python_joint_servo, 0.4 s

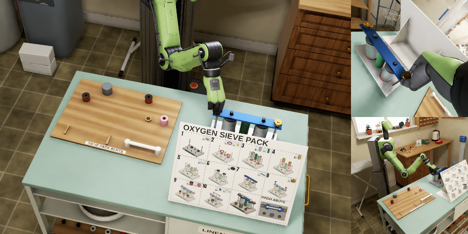R joints 33 15 106 -105 20, 581 -276 148, 0 0 -100, 91 -41 0, 9, tips 26 29 123, 15 64 124, 7 43 64, -10 42 56. Torso joints 706. Base. Camera 1392 -1107 1500, -49 39 -78, 58 81 4
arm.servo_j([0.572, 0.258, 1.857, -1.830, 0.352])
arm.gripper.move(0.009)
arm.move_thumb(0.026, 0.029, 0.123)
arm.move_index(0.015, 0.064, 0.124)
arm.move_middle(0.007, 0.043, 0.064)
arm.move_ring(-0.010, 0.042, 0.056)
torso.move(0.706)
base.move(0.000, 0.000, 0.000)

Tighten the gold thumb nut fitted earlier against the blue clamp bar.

arm.servo_j([0.576, 0.250, 1.851, -1.828, 0.353])
arm.gripper.move(0.000)
arm.move_thumb(0.023, 0.050, 0.115)
arm.move_index(0.019, 0.045, 0.116)
arm.move_ring(-0.010, 0.042, 0.057)
base.move(0.000, 0.000, 0.001)
